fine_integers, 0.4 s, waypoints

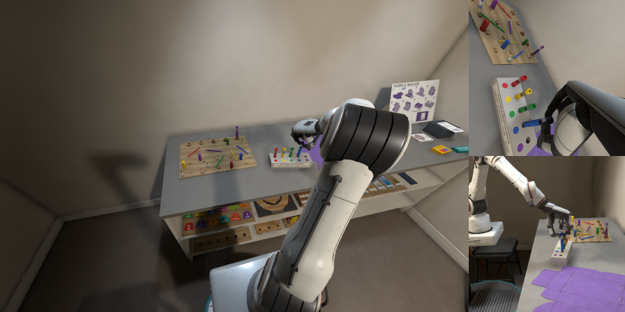R 617 -387 931, 14 -31 -94, 94 34 3, 3, tips 24 48 154, 26 79 157, 9 64 89, -14 60 80, -31 59 72. Base. Camera 21 135 1519, 70 -17 -69, -24 -97 0
61661,-38661,93085,16318,23121,-2561,289,2450,4752,15418,2596,7911,15657,943,6432,8897,-1407,6034,7965,-3108,5926,7231,0,0,0

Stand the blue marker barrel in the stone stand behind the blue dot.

61661,-38661,91685,16307,23123,-2567,0,2517,5253,15180,2695,7359,15401,944,6441,8899,-1424,6065,7918,-3022,5855,7223,0,0,0
